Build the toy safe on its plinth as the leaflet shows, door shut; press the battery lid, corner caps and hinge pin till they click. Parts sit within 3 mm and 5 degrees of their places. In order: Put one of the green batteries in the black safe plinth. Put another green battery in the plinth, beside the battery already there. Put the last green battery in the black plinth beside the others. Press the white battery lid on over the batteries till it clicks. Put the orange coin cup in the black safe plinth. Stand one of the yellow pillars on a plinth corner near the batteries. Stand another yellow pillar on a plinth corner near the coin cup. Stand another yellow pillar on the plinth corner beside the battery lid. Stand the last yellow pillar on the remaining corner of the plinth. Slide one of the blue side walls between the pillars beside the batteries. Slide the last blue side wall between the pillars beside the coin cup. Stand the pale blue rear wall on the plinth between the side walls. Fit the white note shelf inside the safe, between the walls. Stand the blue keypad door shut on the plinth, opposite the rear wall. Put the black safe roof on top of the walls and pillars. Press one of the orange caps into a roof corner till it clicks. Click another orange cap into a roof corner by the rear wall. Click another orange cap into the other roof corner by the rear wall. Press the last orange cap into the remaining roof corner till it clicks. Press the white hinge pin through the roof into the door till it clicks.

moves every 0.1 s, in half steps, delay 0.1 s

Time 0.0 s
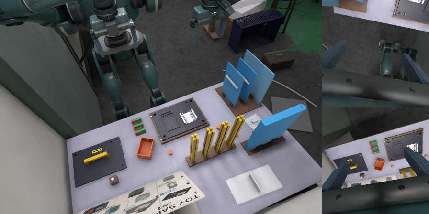C555 R454607386500600500595500532110e380564390 L535622414500600500405500468110e546562488

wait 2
L503500501500498500500
L507498505
L512494510498494501500
L513494513496492502500e502502521
L517492516496490502500e501500524
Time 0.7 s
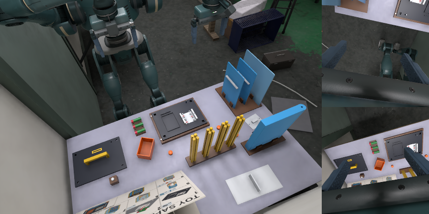C555 R454607386500600500595500532110e380564390 L537622415500600499406500465110e546563491

L521492519496490502500e503504528
L524490521496488502500e505508531
L526492525496486504500e505510536
L525492528494484505500e505514540
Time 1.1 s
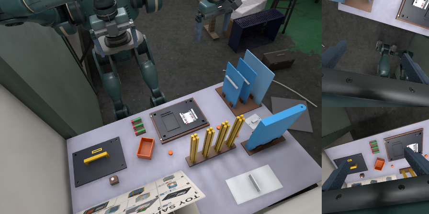C555 R454607386500600500595500532110e380564390 L541620419498600496409497458110e547564497

L524494530495482507500e506518542
L524496530495482507500e506522542
L523498531494482510500e506524542
L520502530492484511500e507530544
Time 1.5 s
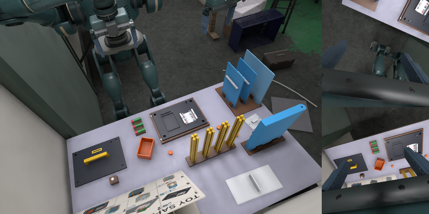C555 R454607386500600500595500532110e380564390 L546619425493599491416490447110e548569507

L515504530493484513500e507536541
L512508528494484514500e510544538
L507512523495486516500e510546533
L500516518493488517500e510548529
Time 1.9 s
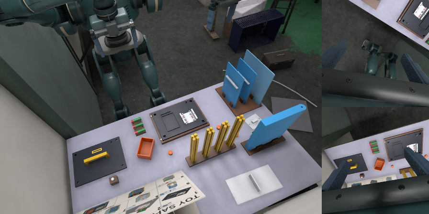C555 R454607386500600500595500532110e380564390 L549620431485598484424478438110e550578515

L493516513493490517500e510552524
L488516506494494519500e511556517
L482518500495496521500e513560507
L474518493495498521500e513558498
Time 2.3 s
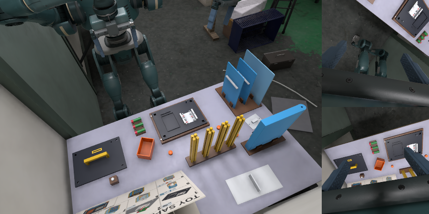C555 R454607386500600500595500532110e380564390 L548623434473594478432465435110e553590518

L466516486494502519500e513558491
L461514481496506518500e513554482
L457508477497508515500e514546470
L452506475498510514500e513544464
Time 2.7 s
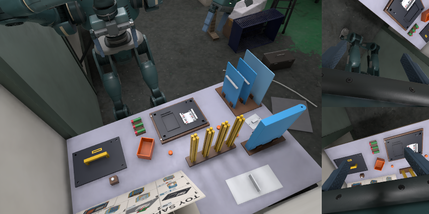C555 R454607386500600500595500532110e380564390 L540626430460588475436454438110e555601515

Re498498501 L447500471497514513500e513540455
L446496469498516510500e512532449
Re501498502 L441490467498518505500e511520443
L439490468501518502500e510510441
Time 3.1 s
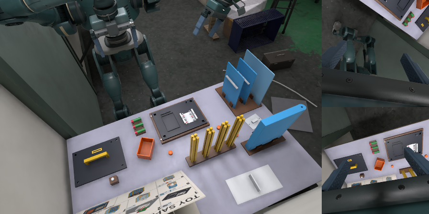C555 R454607386500600500595500532110e380564390 L529626424451584479434448445110e558607504

L442486474502518499500e508502440
L444482477503518496500e506492441
L444480479501518493500e504484442
Re500500500 L446480482502518490500e500476442
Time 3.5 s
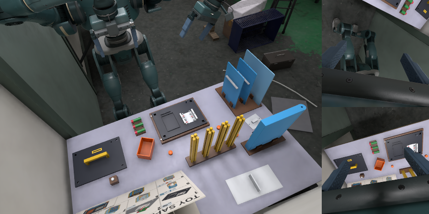C555 R454607386500600500595500532110e380564390 L517623419450586487427450454110e559606492

L451480487503516487500e495470446
L457480490503516485500e493464447
L462480492503514483500e492460453
L466482495503512480500e490450462
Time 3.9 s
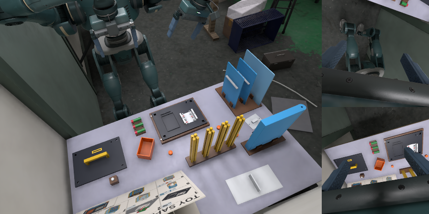C555 R454607386500600500595500532110e380563390 L507619416458591494417459462110e558599481

L471482497503510479500e487448466
L477482498503508479500e485454467
L479484499501506479500e485454474
L485486501501504479500e484452481
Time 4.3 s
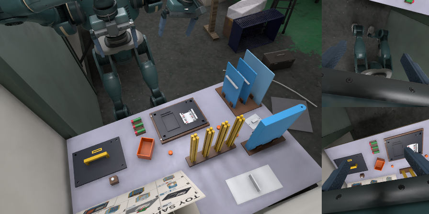C555 R454607386500600500595500532110e380564391 L501615415472596499409473467110e555589474

L489486501501502479500e484454486
L492486502502502481500e483454488
L495488503501502484500e484460490
L497488504501500484500e486466494
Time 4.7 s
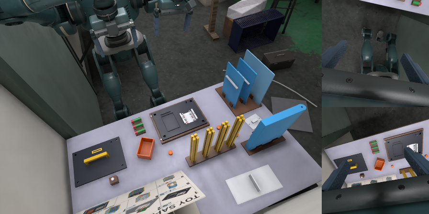C555 R454607386500600500595500532110e380563390 L499612416486599500406487469110e552579471

L497490504499500485500e487470496
L498490501500500487500e487472497
L499492503500498491500e490480498
L501494502501498493500e493484499
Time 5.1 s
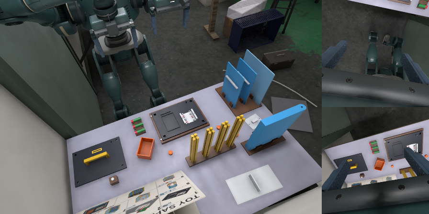C555 R454607386500600500595500532110e380564390 L499610416497600500405497469110e549574471

hold
L500498500501500497500
hold
L500500500499500498500
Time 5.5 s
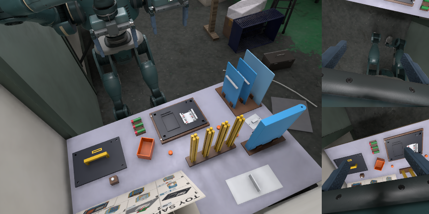C555 R454607386500600500595500532110e380563390 L499610416500600500405500468110e548572470

hold
hold
R496504484500514500500
R494510465500530500500 L499500498500502500460
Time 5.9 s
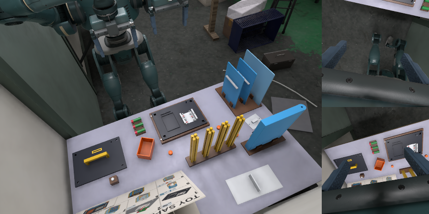C555 R454607386500600500595500531110e380564390 L499610416500600500405500468110e548572470

R491518442500548500500 L493512490500508500460
R489522425500564500500 L483526480500516500460
R486524415500572500500 L469550466500528500460
R485524413500572500500 L456568453500540500460e480512443
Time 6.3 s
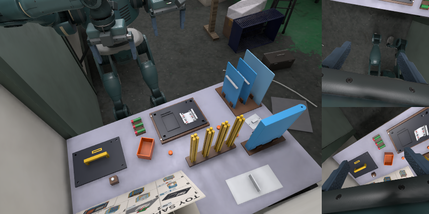C555 R452611373499600500600501493110e379566389 L497613414500600500403500476085e547573466

R484524416500572500500 L448580446500548500460e475516432
R484524416499572498500 L446582442500550500460e470522428
R487522417497572499500 L446584442500550500460e466528425
R487524417498572501500 L446584442500550500500
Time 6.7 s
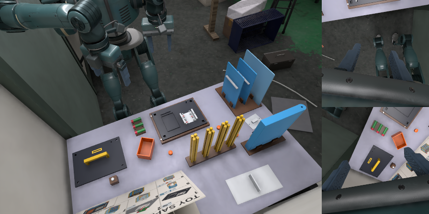C555 R448616355500600500582500443110e382570387 L486630402500600501401500510049e541578450

R486524415500572500500 L446584442500552500500
R486524420500568500500 L446584442498552501500
R487518435498554501500 L446584442498552501500
R493512454498538501500 L448584441500550500500e445542440
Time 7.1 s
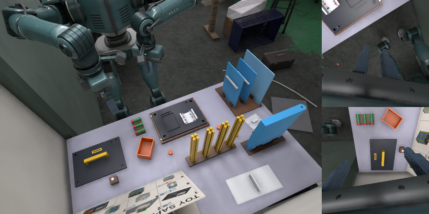C555 R445621338499600500544501410110e390575386 L474648390501600501411500546023e531587435

R497506477498520501500 L448584441500550500500
L445582440498550501500
L446582442498550501500
R500500500499500498500 L448582441498550501500
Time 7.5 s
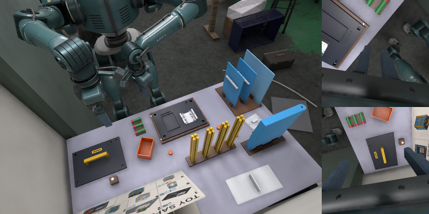C555 R445622334499600500532500405110e392577386 L463665378501600501434500575023e518598424

L450580445498548501500
L455574451497542499500e429548471
L471558465497528499500e448536482
L486540482498514501500e474522493
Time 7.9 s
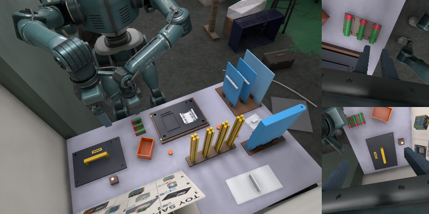C555 R445622333500600500532500405110e392577386 L453681368501600501461500592023e504608418

L496520493498506501500
hold
L502502499
hold
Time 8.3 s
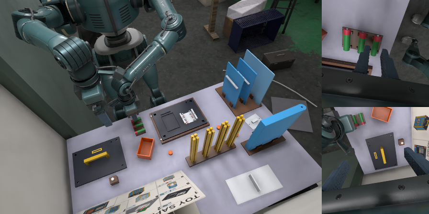C555 R445622334500600499532500405110e391577386 L452685366501600500465500594023e503609418

hold
hold
L500514500500498500500
L499528503
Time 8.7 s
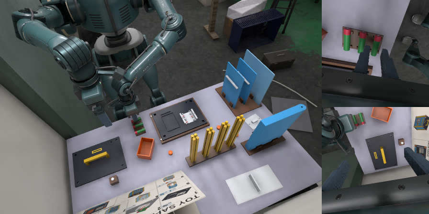C555 R445622334500600499532500405110e391577386 L452686366501600500465500594023e503610418

L499538503
L500534500
L500520500
hold
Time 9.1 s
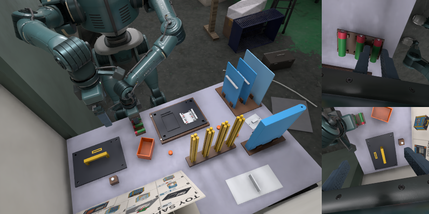C555 R445622334500600500532500405110e391577386 L452693367501600500464500593023e502614418

L500500500
L500500500500498500487
hold
hold
hold
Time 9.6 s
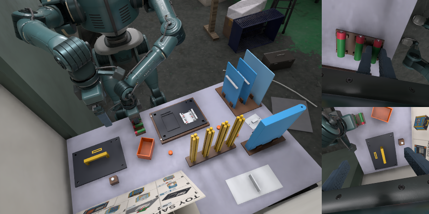C555 R445622334500600500532500405110e391577386 L452693367501600500464500593014e502614418

hold
L498500501500500500496
L498500501500500500504
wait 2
L500486500
L500470500
L506456499500492500500
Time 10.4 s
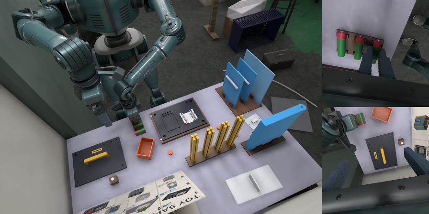C555 R445622334500600500532500405110e391577386 L452690367501600500464500593013e502612418

L513456500500482500500
L527468500500464500500e522478504
L538484501502446499500e527480509
L548494498500434500500
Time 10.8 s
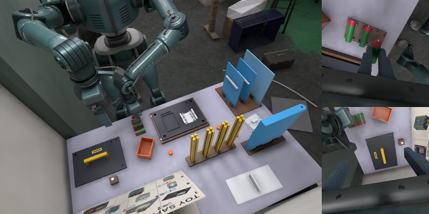C555 R445622334500600500532500405110e391577386 L457683367501600500442501581013e507608419

R500498500 L547496499501430502500
L547496496500430500500
L548496498502432499500
L548498498500432500500e529492512
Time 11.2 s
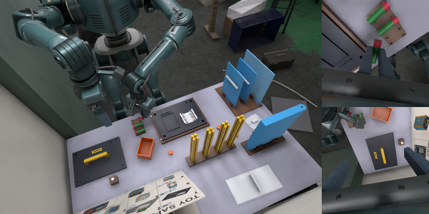C555 R445622334500600500532500405110e391577386 L467682366501600501410500543013e513607421

L547498499500430500500e527488513
L547496499500430500500
L546496497500432500500
L547498499500432500500
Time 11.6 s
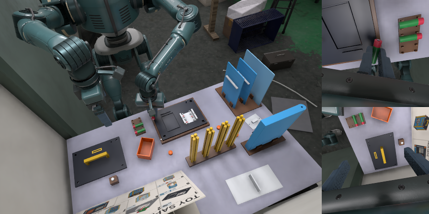C555 R445622334500600499532500405110e391577386 L477682366500600501400500494013e519606424

L548496498500430500500
L547496499500430500500e522492512
L546496497500432500500e520490512
L547496496500432500500e519490515
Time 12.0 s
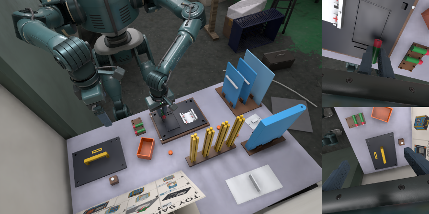C555 R445622334500600499532500405110e391576386 L487681365500600501416500446013e524604427

L548498498500432500500
L548496498500430500500
L547496499500430500500
L547496499500432500500
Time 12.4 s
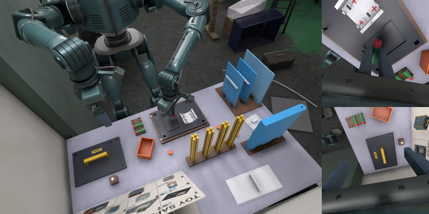C555 R445622334500600500532500405110e391577386 L497680365500600500453500412013e528604430

L547498499500432500500e514494511
L547498499500430500500e514494511
L546496497500432500500e513494512
L547498499500434500500e513494512
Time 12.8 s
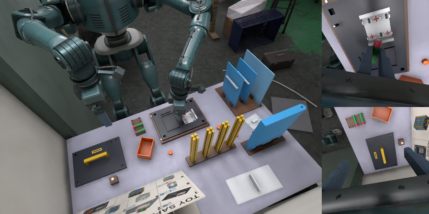C555 R445622334500600499532500405110e391576386 L507680365499600500501500400013e531603433

L544502498500438500500
L530508498500454500500
L516518501499474498500
L506514499499490498500
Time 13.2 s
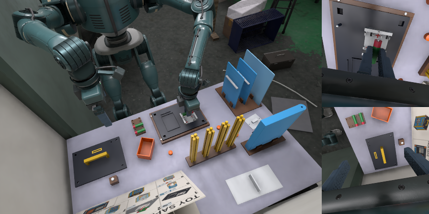C555 R445622334500600499532500405110e391577386 L513681365500600500534500406013e533604434

hold
L500500500
L501500502500500500500
hold
L500500500
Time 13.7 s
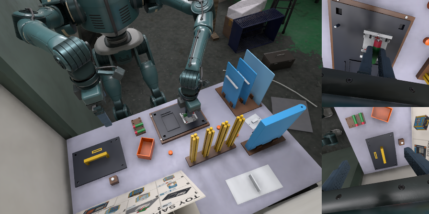C555 R445622334500600499532500405110e391577386 L514682365500600499536499407013e533604434

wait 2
L498502501
L498506501
L498510501
L500510500
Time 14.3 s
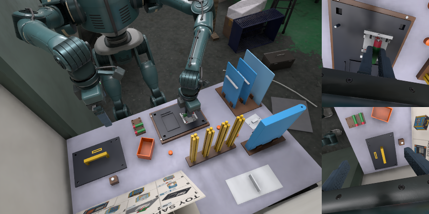C555 R445622334500600500532500405110e391577386 L513683365500600499535500407013e533605434

L500514500
L500518500
L500520500
L500518500
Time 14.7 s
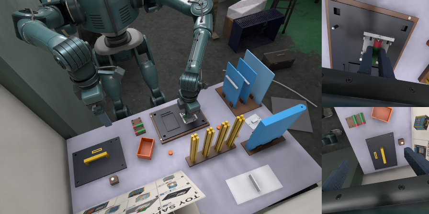C555 R445622334500600500532500405110e391577386 L513686365500600500536500407013e532607433

hold
hold
L499500498
hold
